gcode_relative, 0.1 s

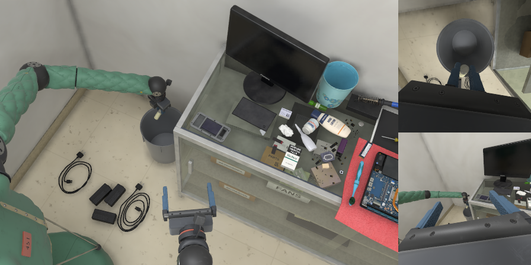R 612 -60 1067, 23 95 -19, 97 -24 -1, 110. L 694 592 419, 4 1 -100, 41 -91 0, 21. Camera 492 -436 2156, 17 43 -88, 94 -33 2

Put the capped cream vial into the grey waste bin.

T1 G91 G1 X0.0 Y-0.1 Z0.0
T2 G91 G1 X-0.4 Y-1.6 Z-24.5 A0.0 B0.0 C0.0 S11.3
